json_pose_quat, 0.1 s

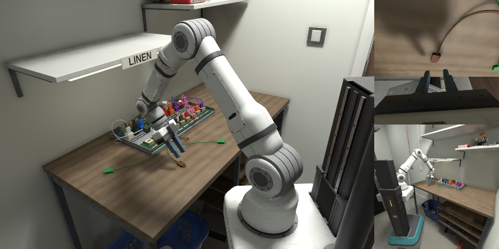R 312 -328 62, -52 27 -81, -45 -89 -1, 31. Base. Camera 268 553 651, 1 -88 -47, -100 1 -4
{"arm": {"position": [0.312, -0.328, 0.062], "rotation": [0.074, -0.926, 0.221, 0.297], "gripper": 0.031}, "base": [0.000, 0.000, 0.000]}

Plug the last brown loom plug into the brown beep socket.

{"arm": {"position": [0.314, -0.330, 0.060], "rotation": [0.070, -0.927, 0.222, 0.294]}}
